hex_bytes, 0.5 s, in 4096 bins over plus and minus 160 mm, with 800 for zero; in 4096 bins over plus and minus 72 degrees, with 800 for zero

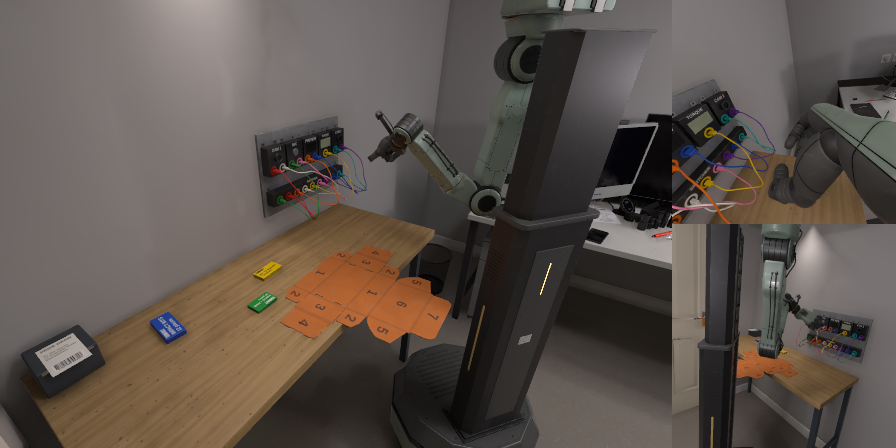R 144 341 1226, -58 70 42, 59 0 81, 16, tips 22 32 129, 23 81 131, 7 53 89, -13 48 80. Base. Camera 689, 0 45 89, 100 0 0

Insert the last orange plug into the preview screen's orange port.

done
